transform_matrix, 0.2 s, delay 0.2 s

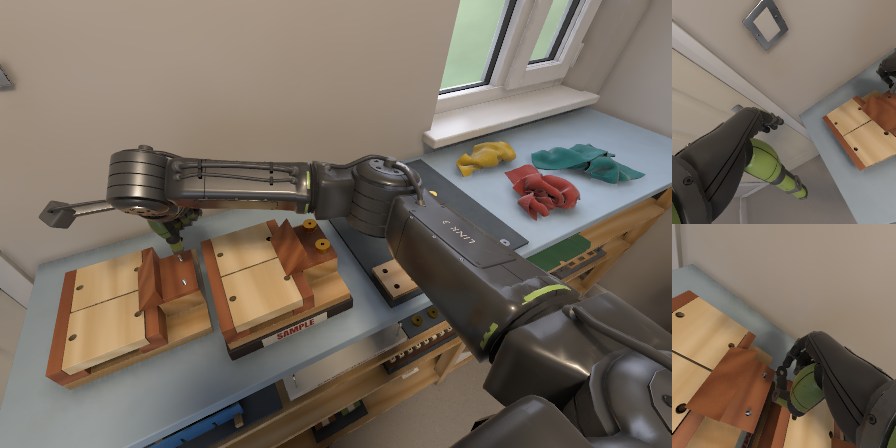R 567 47 112, 1 -1 -100, 100 -2 1, 6, tips 18 31 107, 18 61 108, 6 44 67, -10 41 60, -22 40 54. L 479 332 318, 0 -1 -100, -100 0 0, 96, tips 15 12 123, 21 -106 124, 4 -106 125, -13 -107 122, -28 -104 102. Base. Camera 97 -34 518, 65 -33 -69, -45 -89 0
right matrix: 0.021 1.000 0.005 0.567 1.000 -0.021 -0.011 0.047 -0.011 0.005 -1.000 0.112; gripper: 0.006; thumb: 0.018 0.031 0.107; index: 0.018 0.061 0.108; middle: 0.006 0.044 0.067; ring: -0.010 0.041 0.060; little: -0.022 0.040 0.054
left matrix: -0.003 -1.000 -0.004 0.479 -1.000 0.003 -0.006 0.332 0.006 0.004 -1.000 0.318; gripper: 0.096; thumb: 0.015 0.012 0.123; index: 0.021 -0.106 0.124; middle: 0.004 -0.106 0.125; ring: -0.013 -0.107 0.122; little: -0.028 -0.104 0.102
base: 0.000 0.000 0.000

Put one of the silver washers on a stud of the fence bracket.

right matrix: 0.010 1.000 0.005 0.567 1.000 -0.010 -0.003 0.057 -0.003 0.005 -1.000 0.096; gripper: 0.000; thumb: 0.018 0.034 0.105; index: 0.019 0.056 0.106; ring: -0.010 0.041 0.059; little: -0.021 0.040 0.054
left matrix: -0.003 -1.000 -0.004 0.479 -1.000 0.003 -0.005 0.331 0.005 0.004 -1.000 0.317; thumb: 0.015 0.011 0.123
